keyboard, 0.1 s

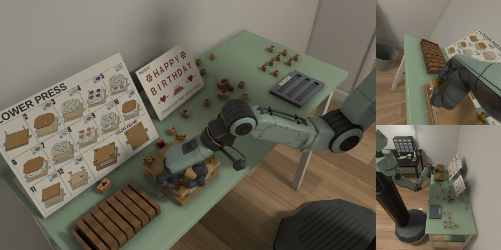R -27 762 557, -9 100 -1, -99 -9 -14, 17, tips 22 31 129, 23 81 131, 8 54 83, -14 50 73. Base. Camera 823, -1 69 72, 100 1 0

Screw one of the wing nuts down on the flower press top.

> x2 ring 0 0 1
